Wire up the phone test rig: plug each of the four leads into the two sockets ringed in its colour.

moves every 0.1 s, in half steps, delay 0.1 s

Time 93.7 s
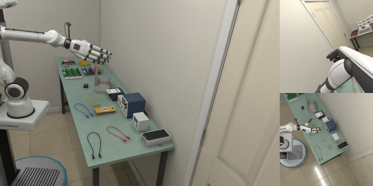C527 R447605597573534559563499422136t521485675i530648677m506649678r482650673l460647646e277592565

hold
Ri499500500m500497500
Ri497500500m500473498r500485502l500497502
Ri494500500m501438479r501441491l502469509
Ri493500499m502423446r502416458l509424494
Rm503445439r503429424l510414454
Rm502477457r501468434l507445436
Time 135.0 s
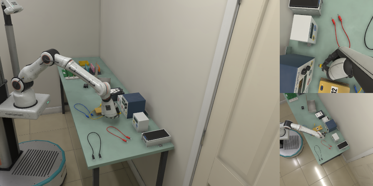C527 R475726615519556581513580441000t537576668i532597682m509562605r486557594l470555584e361627610

R526504514493490497500
R525502512496494498500
R517500508
R509498506499500498500
hold
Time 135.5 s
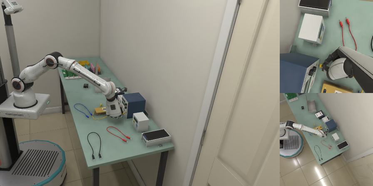C527 R481728618515560579518577439000t537576668i532597682m509562605r486557594l470555584e365633612

R500498500
hold
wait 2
R498498501501504497500
R502498503501506497500
R503496505
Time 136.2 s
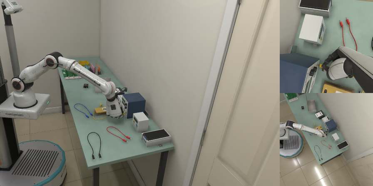C527 R482728618516559579519577438000t537576668i532597682m509562605r486557594l470555584e365632612

R505496504
R504498502
hold
R502500503
hold
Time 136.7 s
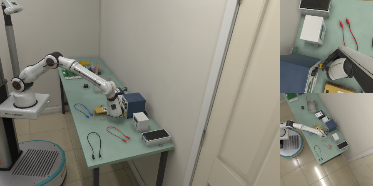C527 R483727619518559579518577438000t537576668i532597682m509562605r486557594l470555584e366633612

R501498502
R501498502
hold
hold
hold
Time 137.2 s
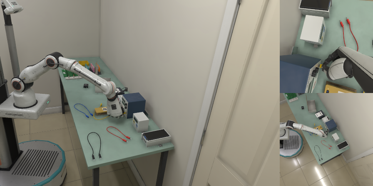C527 R484728619518559579518577438000t536576668i532597682m509562605r486557594l470555584e366633612

R502498503
hold
R505496504
R506496506
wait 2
R498498504
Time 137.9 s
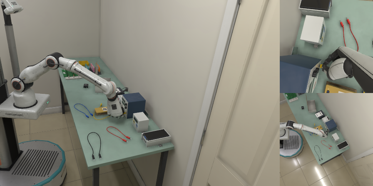C527 R484728619518559578517577438000t535576668i532597682m509562605r486557594l470555584e366634612

R493498500
R492494498
R493494497
R498494497
R503496501
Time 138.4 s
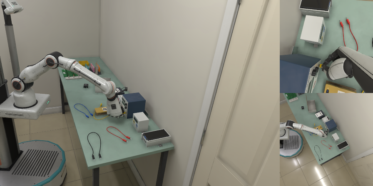C527 R483727619518559579518577438000t537576668i532597682m509562605r486557594l470555584e365632612

R505498504
R505498504
hold
R502496503
hold
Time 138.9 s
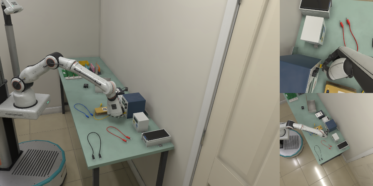C527 R484727619518559579518577438000t536576668i532597682m509562605r486557594l470555584e366633612

hold
R505498504
R508498504
R509498506
R510496508
hold
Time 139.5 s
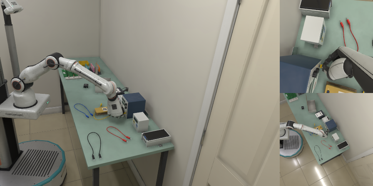C527 R484727619517560578517577438000t535576668i531597682m509562605r486557594l470555584e367634612

hold
hold
R499494506
R492494503
R490496500
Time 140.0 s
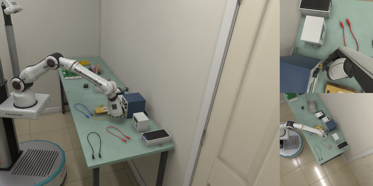C527 R484727619518559578517577438000t536576668i532597682m509562605r486557594l470555584e367634612

R486498497
R488498496
hold
R497498499
hold
R497498499
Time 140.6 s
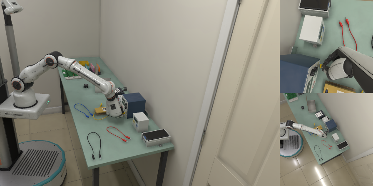C527 R482727618518559579518577438000t537576668i532597682m509562605r486557594l470555584e365632612

hold
hold
R498498501500504500500
R501498502500506500500
R502496503500504500500
R504498502
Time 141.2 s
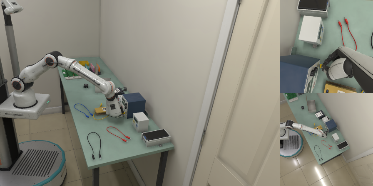C527 R483727618520559578516577438000t537576668i532597682m509562605r486557594l470555584e365632612

R507498503
R507498503
hold
hold
hold
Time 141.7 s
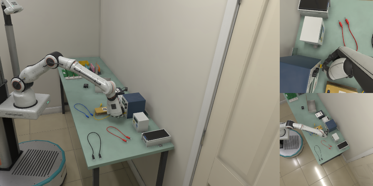C527 R484727619520559578516577438000t536576668i532597682m509562605r486557594l470555584e366633613

R496498501
R492500498
R489500498
R492502498
R498500501
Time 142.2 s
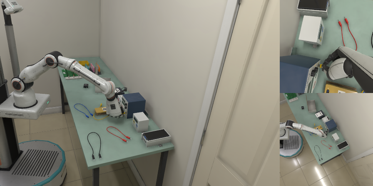C527 R483727619520559578516577438000t537576668i532597682m509562605r486557594l470555584e365632613

R502500503
R505498504
R507496503
hold
hold
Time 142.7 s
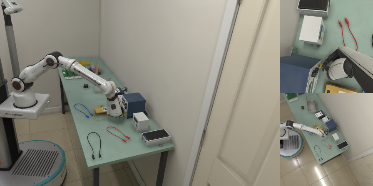C527 R484728619520559578516577438000t536576668i532597682m509562605r486557594l470555584e366632613

hold
R498498501
R493498500
R492496498
R493494497
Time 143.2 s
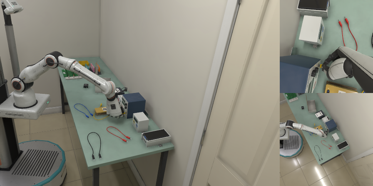C527 R483728619520559578516577438000t537576668i532597682m509562605r486557594l470555584e365632613

R499494498
R503496501
R507498503
R507498503
R505500504
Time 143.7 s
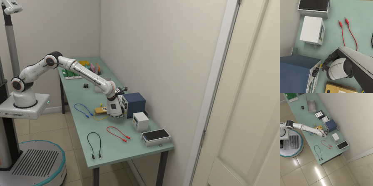C527 R484727619520559578516577438000t537576668i532597682m509562605r486557594l470555584e365632613

R505500504
R505498504
hold
hold
R502498506
R503498508
